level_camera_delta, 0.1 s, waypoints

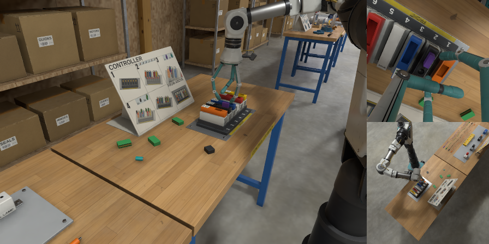R 185 406 968, -1 100 -2, -56 -2 -83, 63, tips 0 53 154, 26 15 200, -26 15 200. Base. Camera 1398, 1 48 88, 100 -2 0

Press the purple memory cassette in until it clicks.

R499500500500500500489t500500500i491494500m509495500 B500501500
